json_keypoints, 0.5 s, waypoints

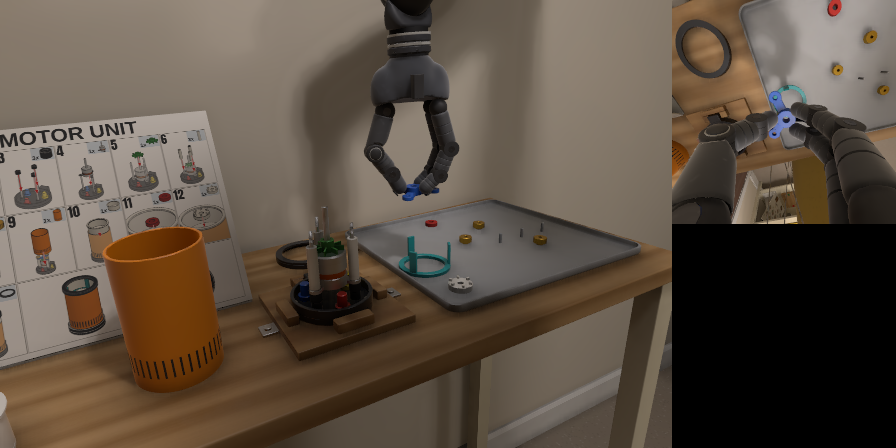R 547 -233 146, 0 -1 -100, -65 -76 1, 15, tips 0 -20 177, 15 18 179, -15 18 178. Base. Camera 163 308 307, 68 -66 -32, -71 -70 -7
{"arm": {"points": [547.7, -232.3, 265.7, 558.6, -219.9, 145.6, 536.1, -246.7, 145.9], "thumb": [0.0, -19.5, 176.7], "index": [15.2, 17.7, 178.8], "middle": [-15.2, 18.2, 178.1]}, "base": [0.0, 0.0, 0.000]}

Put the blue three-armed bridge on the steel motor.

{"arm": {"points": [540.1, -34.5, 311.0, 547.3, -28.6, 191.0, 531.6, -41.4, 191.1], "thumb": [0.0, -12.2, 174.2], "index": [15.2, 11.2, 176.8], "middle": [-15.2, 14.3, 176.7]}}
